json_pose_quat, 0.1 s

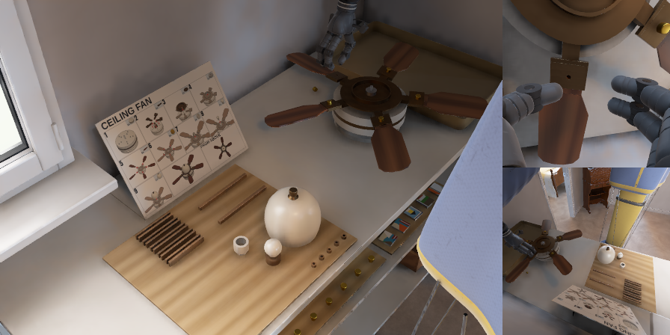R 1009 -362 968, -7 24 -97, -24 94 25, 56, tips 0 -40 165, 15 39 166, -15 39 166. Base. Camera -250 747 1996, 64 -39 -66, -55 -84 -3
{"arm": {"position": [1.009, -0.362, 0.968], "rotation": [0.018, 0.126, -0.984, -0.123], "gripper": 0.056, "thumb": [0.000, -0.040, 0.165], "index": [0.015, 0.039, 0.166], "middle": [-0.015, 0.039, 0.166]}, "base": [0.000, 0.000, 0.000]}

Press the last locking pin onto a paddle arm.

{"arm": {"position": [1.005, -0.354, 0.970], "rotation": [0.020, 0.127, -0.984, -0.125], "middle": [-0.015, 0.038, 0.166]}}
